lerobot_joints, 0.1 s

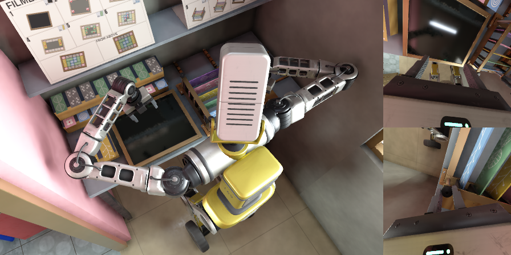R joints 69 99 -71 142 -87 88 109, 236 -334 934, -6 1 -100, 91 41 -5, 25. L joints 99 50 -80 112 108 -93 65, 387 149 1048, -2 -21 -98, 0 -98 21, 85. Torso joints 393. Base. Camera -210 321 2049, 38 -25 -89, -57 -82 -1
{"right_j1.pos": 68.6, "right_j2.pos": 99.0, "right_j3.pos": -71.2, "right_j4.pos": 142.0, "right_j5.pos": -87.2, "right_j6.pos": 88.0, "right_j7.pos": 108.9, "right_grip.pos": 22, "left_j1.pos": 98.6, "left_j2.pos": 49.7, "left_j3.pos": -79.7, "left_j4.pos": 112.4, "left_j5.pos": 108.2, "left_j6.pos": -92.9, "left_j7.pos": 65.0, "left_grip.pos": 78, "t1.pos": 393.0, "forward.pos": 0.0, "left.pos": 0.0, "turn_left.pos": 0.0}

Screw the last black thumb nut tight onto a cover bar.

{"right_j1.pos": 70.5, "right_j2.pos": 98.4, "right_j3.pos": -73.2, "right_j4.pos": 141.9, "right_j5.pos": -87.6, "right_j6.pos": 88.8, "right_j7.pos": 137.9, "right_grip.pos": 0, "left_j1.pos": 98.6, "left_j2.pos": 49.7, "left_j3.pos": -79.7, "left_j4.pos": 112.3, "left_j5.pos": 108.2, "left_j6.pos": -93.0, "left_j7.pos": 65.0, "left_grip.pos": 78, "t1.pos": 392.9, "forward.pos": -0.2, "left.pos": 0.0, "turn_left.pos": 0.0}
